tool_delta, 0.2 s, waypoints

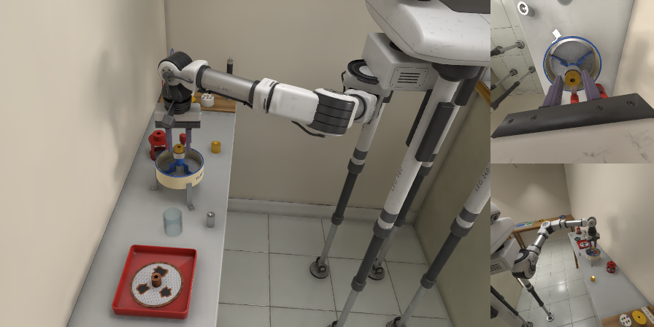R -130 638 843, 0 100 0, -99 0 -11, 36. Camera 801, 5 63 78, 100 -7 0

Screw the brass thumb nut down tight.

R500500501500500502480
